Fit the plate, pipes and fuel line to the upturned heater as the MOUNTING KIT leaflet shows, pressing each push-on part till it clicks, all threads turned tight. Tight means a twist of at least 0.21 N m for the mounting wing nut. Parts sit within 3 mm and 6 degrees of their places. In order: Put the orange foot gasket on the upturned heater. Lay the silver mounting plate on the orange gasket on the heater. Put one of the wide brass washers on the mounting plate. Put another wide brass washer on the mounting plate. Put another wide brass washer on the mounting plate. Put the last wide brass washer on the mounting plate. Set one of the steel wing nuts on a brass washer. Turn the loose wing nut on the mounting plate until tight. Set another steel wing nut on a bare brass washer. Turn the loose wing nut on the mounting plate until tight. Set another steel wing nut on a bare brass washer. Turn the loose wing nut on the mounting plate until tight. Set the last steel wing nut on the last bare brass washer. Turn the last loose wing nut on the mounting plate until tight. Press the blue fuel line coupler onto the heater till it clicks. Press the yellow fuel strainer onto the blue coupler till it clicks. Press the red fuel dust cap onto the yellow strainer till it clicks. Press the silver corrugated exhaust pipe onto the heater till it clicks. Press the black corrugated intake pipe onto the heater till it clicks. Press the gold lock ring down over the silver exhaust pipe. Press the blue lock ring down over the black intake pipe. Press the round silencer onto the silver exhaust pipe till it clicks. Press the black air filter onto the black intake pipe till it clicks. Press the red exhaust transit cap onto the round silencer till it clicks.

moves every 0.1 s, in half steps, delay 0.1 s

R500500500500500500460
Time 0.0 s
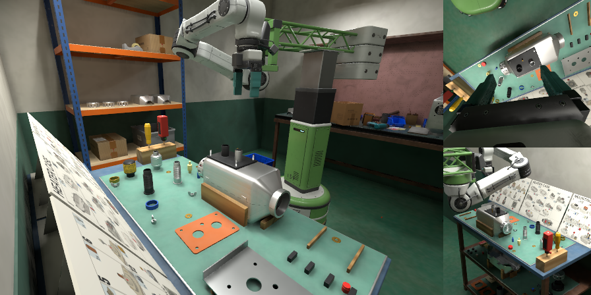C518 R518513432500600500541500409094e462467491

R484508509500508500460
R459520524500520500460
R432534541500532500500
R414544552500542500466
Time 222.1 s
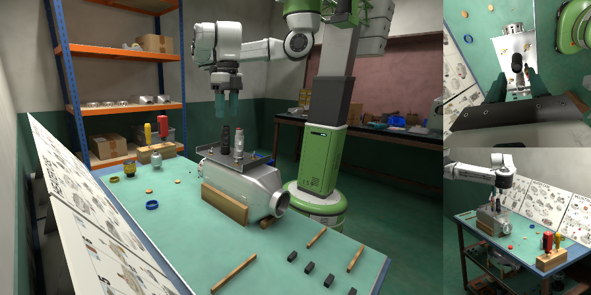C518 R503529425500600500574500567046e485478505

R500500500
B500498500
B502489500
B504477500
B506466500
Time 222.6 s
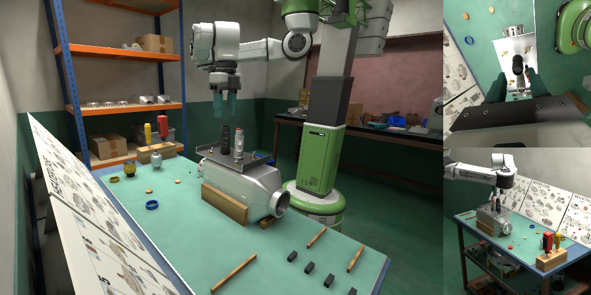C518 R499529428500600500574500567046e480478509

B508457500
B509449500
B510443500
B511441500
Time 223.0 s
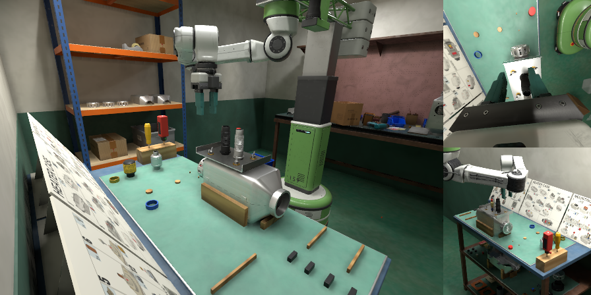C518 R481529442500600500574500567046e463478522

B511441500
B510443500
B509449500
B508457500
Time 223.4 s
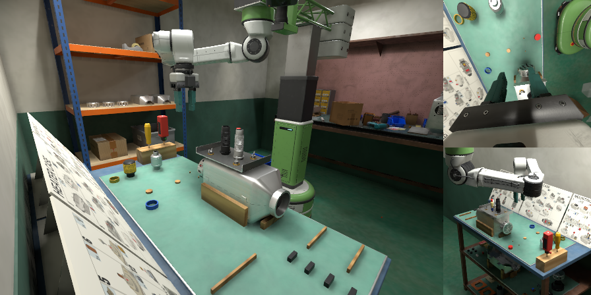C518 R461529458500600500574500567046e443478538

B506466500
B503478499
B501490499
hold
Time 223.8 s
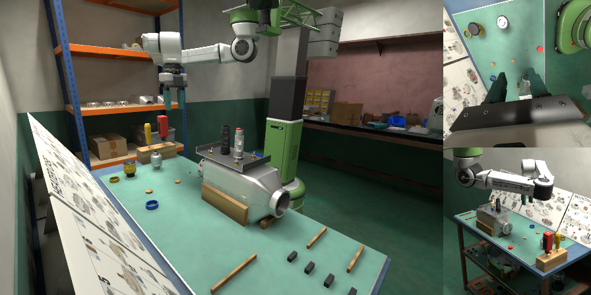C518 R453529464500600500574500567046e435478544

hold
hold
hold
hold
R470502493500486500504 B500500500
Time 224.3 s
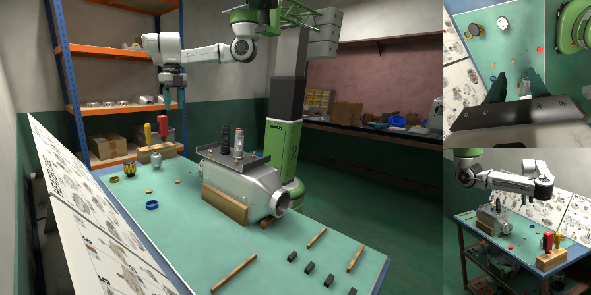C518 R453529464500600500574500567046e435478544

R437508483500468500500
R411524476500454500500
R405538472500444500500
R413548476500434500500
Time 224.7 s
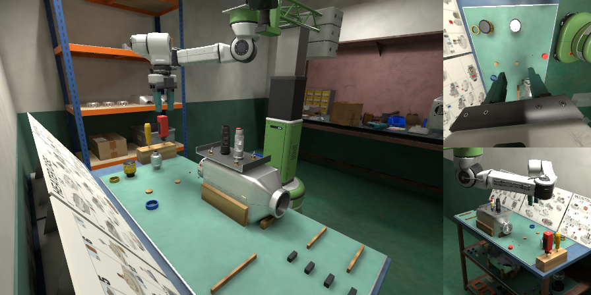C518 R439533460501600500555500584050e434478542

R429554481500424502500
R449552486498416502500
R456554488498410502500
R450570488498408502500
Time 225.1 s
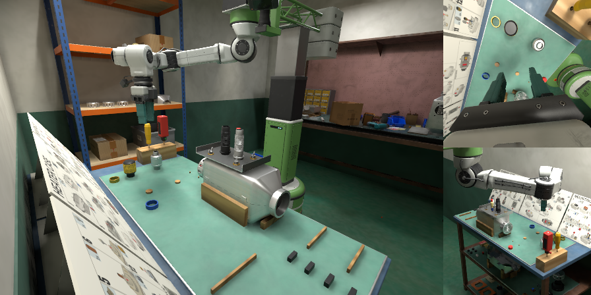C518 R425544456501600500501500600050e434481538

R439588483500410500500
R433598481500412500500
R433600481498410502500
R431600481498410502500
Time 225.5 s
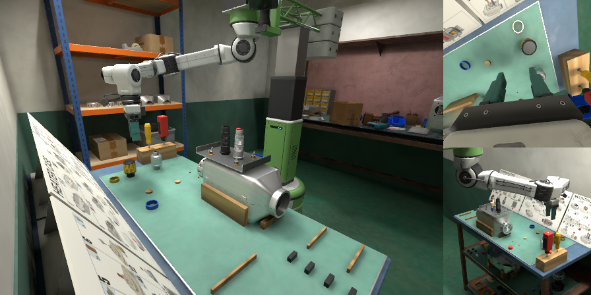C518 R412562453501600500439500579050e435488529

R433600481500412502500
R435594481500416502500
R439588483498422502500
R454574488498442502500
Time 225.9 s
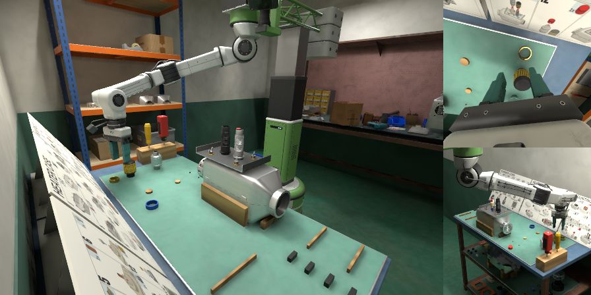C518 R398583449500600501404500528050e438498513

R474558493498464502500
R488534495500484502500
hold
hold
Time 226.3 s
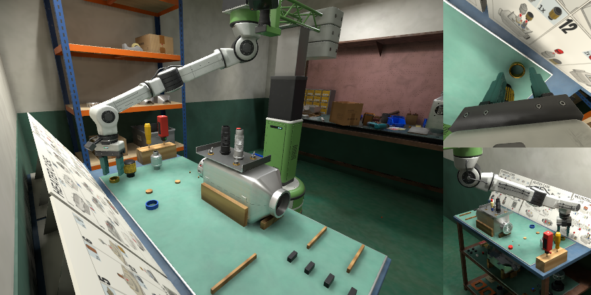C518 R393593448500600500400500505050e442502505

R500498500498500500500
hold
R502500500500500500500
hold
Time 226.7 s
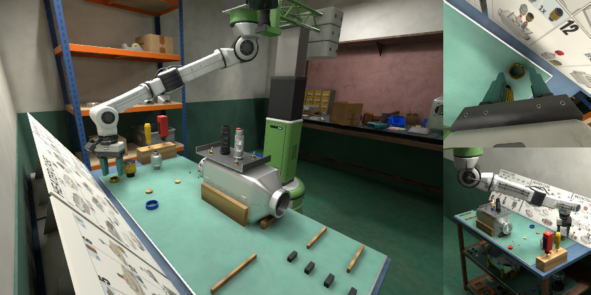C518 R393593448500600500400500505050e442502506

R500508500
R500520500
R502526500
R502524500
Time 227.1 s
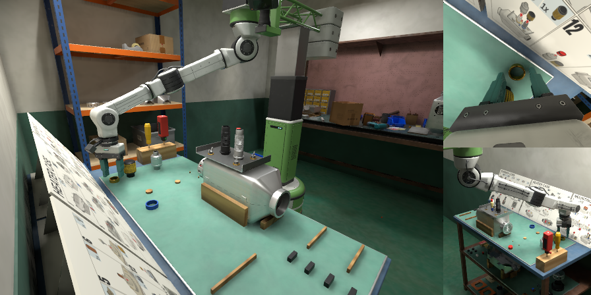C518 R393596448500600500400500505050e443504504

R500514502
R500504500
hold
hold
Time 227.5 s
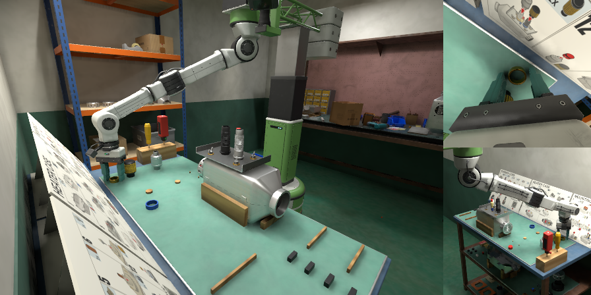C518 R393599448500600500400500505050e444505503

R500500500
hold
R500500500500500500493
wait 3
R500498500500500500493
hold
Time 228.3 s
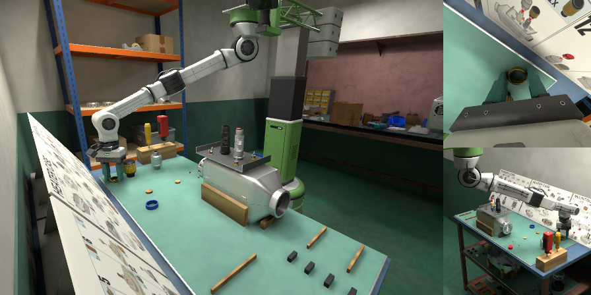C518 R393599448500600500400500505039e444505502

R500498500500500500493
hold
hold
hold
R504490498500500500493
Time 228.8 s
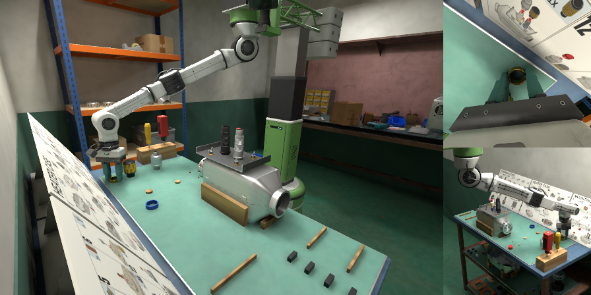C518 R393599448500600500400500505036e444505502

R510466496500498500504
R526444491500488500500
R557434485500466500500
R583430478500446500500
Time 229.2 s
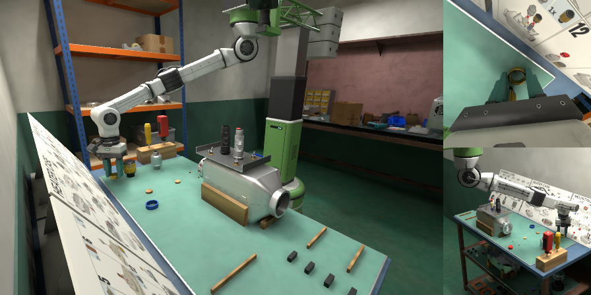C518 R397591446499600500400499498036e439500511

R595428476502440498500e482466541
R595428474502442498500
R595428472500444498500
R597426474500442498500
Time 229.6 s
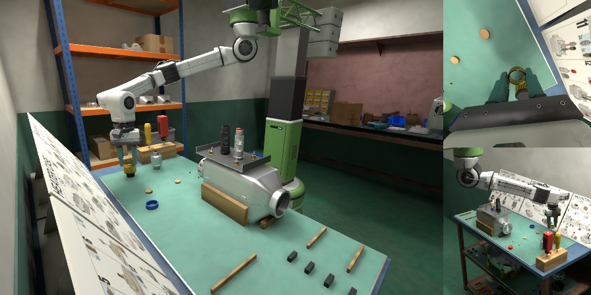C518 R416576441499600500409499458036e436492518

R597428474502442498500
R597428472502442498500
R597426470500442498500
R595426472500442498500
